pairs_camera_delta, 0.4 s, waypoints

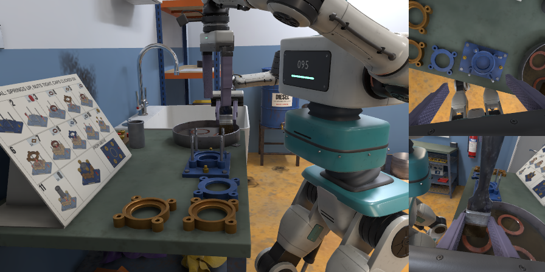R 80 -58 1157, -8 66 -75, -99 0 11, 50. L 32 -103 838, 2 96 27, -30 -25 92, 128. Base. Camera 331, -2 -96 -27

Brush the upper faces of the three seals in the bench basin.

R: position x=+13 y=+1 z=+2 rotation rx=+0.6 ry=+0.1 rz=+0.3 grip=-10 | L: position x=+0 y=+0 z=+0 | base forward=+0 left=+0 turn_left=+0.0
